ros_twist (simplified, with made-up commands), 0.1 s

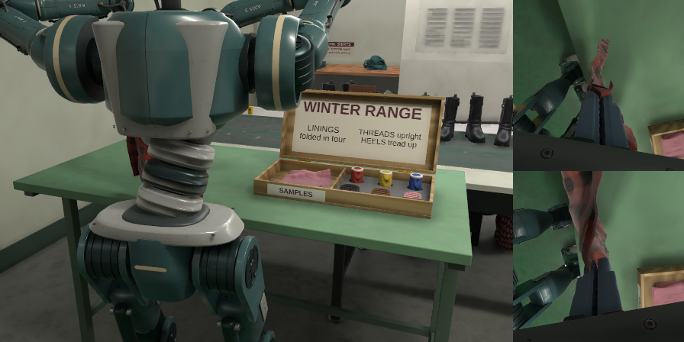R 302 36 277, 2 16 -99, 100 -5 1, 2. L 340 263 317, 0 0 -100, 78 -62 0, 2. Base. Camera -872 -355 493, 93 19 -31, 20 -98 0

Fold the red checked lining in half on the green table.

right_twist: {linear: {x: -0.047, y: -0.030, z: 0.059}, angular: {x: -0.34, y: 0.02, z: -0.22}}
right_gripper: {position: 0.000}
left_twist: {linear: {x: -0.043, y: 0.014, z: -0.022}, angular: {x: 0.00, y: -0.03, z: 1.04}}
left_gripper: {position: 0.000}
cmd_vel: {linear: {x: 0.000, y: 0.000}, angular: {z: 0.00}}
